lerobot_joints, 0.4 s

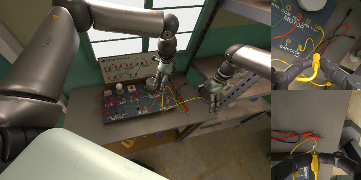R joints 98 19 -121 54 -74 36 -95, 639 -204 133, -17 15 -97, -76 -65 3, 8, tips 0 -15 129, 23 95 135, 0 11 130, -23 95 134. L joints 112 19 -110 92 -63 8 -41, 620 28 248, 26 -17 -95, 86 -41 31, 5, tips 0 13 144, 23 -87 141, 0 -10 146, -23 -79 145. Torso joints 779. Base. Head 22 50. Camera 128 29 680, 59 24 -77, 38 -93 0
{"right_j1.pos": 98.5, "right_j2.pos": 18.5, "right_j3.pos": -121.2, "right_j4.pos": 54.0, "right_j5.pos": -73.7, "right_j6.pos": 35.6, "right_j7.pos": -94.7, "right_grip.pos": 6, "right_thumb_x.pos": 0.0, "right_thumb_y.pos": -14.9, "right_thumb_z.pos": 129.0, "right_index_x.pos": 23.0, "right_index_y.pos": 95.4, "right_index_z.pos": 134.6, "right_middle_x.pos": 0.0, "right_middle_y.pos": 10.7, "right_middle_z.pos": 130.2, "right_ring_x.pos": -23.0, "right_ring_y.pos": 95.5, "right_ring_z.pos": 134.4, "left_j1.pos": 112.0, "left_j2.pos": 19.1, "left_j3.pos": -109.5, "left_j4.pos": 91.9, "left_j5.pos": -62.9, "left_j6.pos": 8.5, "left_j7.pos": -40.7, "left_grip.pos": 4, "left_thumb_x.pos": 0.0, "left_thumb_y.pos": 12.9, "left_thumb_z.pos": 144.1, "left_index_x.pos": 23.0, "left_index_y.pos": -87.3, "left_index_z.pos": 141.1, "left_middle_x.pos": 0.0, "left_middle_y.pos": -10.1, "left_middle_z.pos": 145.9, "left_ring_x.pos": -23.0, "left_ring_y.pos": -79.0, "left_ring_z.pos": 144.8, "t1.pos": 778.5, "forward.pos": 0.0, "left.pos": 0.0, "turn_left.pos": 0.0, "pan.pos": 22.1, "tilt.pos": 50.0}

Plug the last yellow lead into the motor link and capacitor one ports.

{"right_j1.pos": 100.1, "right_j2.pos": 18.6, "right_j3.pos": -121.4, "right_j4.pos": 54.7, "right_j5.pos": -72.9, "right_j6.pos": 53.8, "right_j7.pos": -96.6, "right_grip.pos": 0, "right_thumb_x.pos": 0.0, "right_thumb_y.pos": -11.4, "right_thumb_z.pos": 126.9, "right_index_x.pos": 23.0, "right_index_y.pos": 95.6, "right_index_z.pos": 134.4, "right_middle_x.pos": 0.0, "right_middle_y.pos": 5.1, "right_middle_z.pos": 127.4, "right_ring_x.pos": -23.0, "right_ring_y.pos": 95.6, "right_ring_z.pos": 134.3, "left_j1.pos": 104.3, "left_j2.pos": 13.7, "left_j3.pos": -112.9, "left_j4.pos": 72.9, "left_j5.pos": -63.6, "left_j6.pos": 16.1, "left_j7.pos": -39.4, "left_grip.pos": 0, "left_thumb_x.pos": 0.0, "left_thumb_y.pos": -14.3, "left_thumb_z.pos": 128.8, "left_index_x.pos": 23.0, "left_index_y.pos": -88.9, "left_index_z.pos": 140.4, "left_middle_x.pos": 0.0, "left_middle_y.pos": 28.8, "left_middle_z.pos": 119.2, "left_ring_x.pos": -23.0, "left_ring_y.pos": -78.7, "left_ring_z.pos": 145.0, "t1.pos": 781.6, "forward.pos": -0.1, "left.pos": 0.0, "turn_left.pos": 0.0, "pan.pos": 22.1, "tilt.pos": 50.0}
